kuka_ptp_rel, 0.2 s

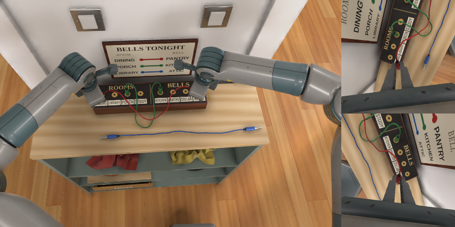R joints 116 5 -111 81 -73 73 6, 675 51 137, 22 0 -98, 88 -42 20, 13. L joints 118 56 -111 97 -84 81 -22, 659 400 136, 23 2 -97, -85 -48 -21, 13. Torso joints 629. Base. Camera 203 196 957, 43 -5 -90, -3 -100 4

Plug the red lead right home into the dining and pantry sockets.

R: PTP_REL {A1 -0.54, A2 0.93, A3 0.78, A4 1.46, A5 -2.68, A6 -5.80, A7 6.06}
R: GRIP(0.0)
L: PTP_REL {A1 -1.46, A2 2.72, A3 1.98, A4 -1.01, A5 1.69, A6 -4.62, A7 1.19}
L: GRIP(0.0)
